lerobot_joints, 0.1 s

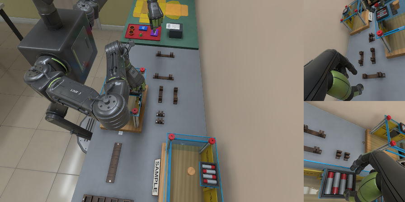R joints 100 27 -92 133 76 -101 127, 339 -63 245, -16 9 -98, 91 -37 -19, 44, tips 15 17 124, 24 77 126, 6 77 125, -10 40 66, -21 39 59. L joints 76 86 -62 108 122 -73 -44, 392 333 313, 4 -8 -100, -42 90 -9, 13, tips 16 -27 124, 15 -66 125, 6 -43 74, -10 -40 66, -22 -39 59. Torso joints 450. Base. Camera 457 -569 892, -3 55 -83, 100 10 3
{"right_j1.pos": 99.7, "right_j2.pos": 27.0, "right_j3.pos": -92.4, "right_j4.pos": 133.1, "right_j5.pos": 76.0, "right_j6.pos": -100.7, "right_j7.pos": 127.1, "right_grip.pos": 46, "right_thumb_x.pos": 15.1, "right_thumb_y.pos": 17.2, "right_thumb_z.pos": 124.2, "right_index_x.pos": 23.6, "right_index_y.pos": 76.6, "right_index_z.pos": 125.6, "right_middle_x.pos": 6.3, "right_middle_y.pos": 76.5, "right_middle_z.pos": 125.4, "right_ring_x.pos": -9.9, "right_ring_y.pos": 39.8, "right_ring_z.pos": 65.9, "right_little_x.pos": -21.5, "right_little_y.pos": 39.2, "right_little_z.pos": 59.4, "left_j1.pos": 75.9, "left_j2.pos": 86.0, "left_j3.pos": -61.7, "left_j4.pos": 107.6, "left_j5.pos": 122.2, "left_j6.pos": -72.7, "left_j7.pos": -44.3, "left_grip.pos": 13, "left_thumb_x.pos": 15.5, "left_thumb_y.pos": -27.0, "left_thumb_z.pos": 124.3, "left_index_x.pos": 15.3, "left_index_y.pos": -66.4, "left_index_z.pos": 125.5, "left_middle_x.pos": 6.1, "left_middle_y.pos": -43.4, "left_middle_z.pos": 73.6, "left_ring_x.pos": -9.5, "left_ring_y.pos": -40.2, "left_ring_z.pos": 66.0, "left_little_x.pos": -21.7, "left_little_y.pos": -38.9, "left_little_z.pos": 59.1, "t1.pos": 449.8, "forward.pos": 0.0, "left.pos": 0.0, "turn_left.pos": 0.0}

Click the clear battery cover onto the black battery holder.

{"right_j1.pos": 101.3, "right_j2.pos": 28.0, "right_j3.pos": -93.3, "right_j4.pos": 129.8, "right_j5.pos": 81.2, "right_j6.pos": -99.7, "right_j7.pos": 129.7, "right_grip.pos": 46, "right_thumb_x.pos": 15.0, "right_thumb_y.pos": 16.7, "right_thumb_z.pos": 124.2, "right_index_x.pos": 23.6, "right_index_y.pos": 76.9, "right_index_z.pos": 125.6, "right_middle_x.pos": 6.3, "right_middle_y.pos": 76.4, "right_middle_z.pos": 125.4, "right_ring_x.pos": -10.0, "right_ring_y.pos": 40.0, "right_ring_z.pos": 65.6, "right_little_x.pos": -21.1, "right_little_y.pos": 39.3, "right_little_z.pos": 59.1, "left_j1.pos": 75.9, "left_j2.pos": 86.0, "left_j3.pos": -61.7, "left_j4.pos": 107.6, "left_j5.pos": 122.2, "left_j6.pos": -72.8, "left_j7.pos": -44.3, "left_grip.pos": 13, "left_thumb_x.pos": 15.4, "left_thumb_y.pos": -27.3, "left_thumb_z.pos": 124.2, "left_index_x.pos": 14.7, "left_index_y.pos": -65.8, "left_index_z.pos": 125.3, "left_middle_x.pos": 6.0, "left_middle_y.pos": -43.5, "left_middle_z.pos": 73.9, "left_ring_x.pos": -9.5, "left_ring_y.pos": -40.2, "left_ring_z.pos": 66.0, "left_little_x.pos": -21.6, "left_little_y.pos": -38.9, "left_little_z.pos": 59.2, "t1.pos": 449.6, "forward.pos": -0.1, "left.pos": 0.0, "turn_left.pos": 0.0}
